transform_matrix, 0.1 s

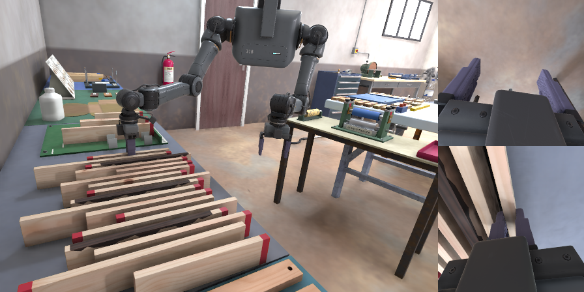R 553 -515 79, 0 0 -100, -85 -53 0, 17. L 460 53 96, 0 0 -100, 0 -100 0, 94. Base. Camera 1475 -131 489, -93 -4 -35, -7 99 7
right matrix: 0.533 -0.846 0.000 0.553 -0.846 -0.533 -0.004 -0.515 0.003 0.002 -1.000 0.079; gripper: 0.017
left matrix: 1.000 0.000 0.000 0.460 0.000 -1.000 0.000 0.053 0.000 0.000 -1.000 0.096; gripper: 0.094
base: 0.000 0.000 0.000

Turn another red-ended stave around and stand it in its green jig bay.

right matrix: 0.533 -0.846 0.000 0.554 -0.846 -0.533 -0.003 -0.517 0.002 0.002 -1.000 0.086; gripper: 0.000
